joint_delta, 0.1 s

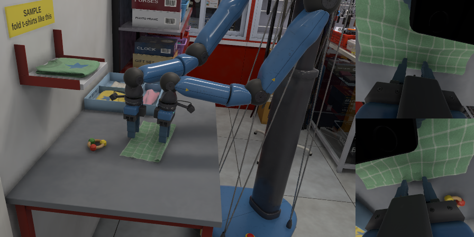R joints -17 37 51 0 -88 -127, 622 -55 847, 0 0 -100, 59 80 0, 40. L joints -24 19 81 1 -97 -13, 522 19 847, 4 -3 -100, -59 -80 0, 40. Torso joints 720. Base. Camera 963 995 1443, -41 -80 -43, -90 42 7

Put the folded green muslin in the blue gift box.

R500498490500512501500 L498499489500512501501 B500500500
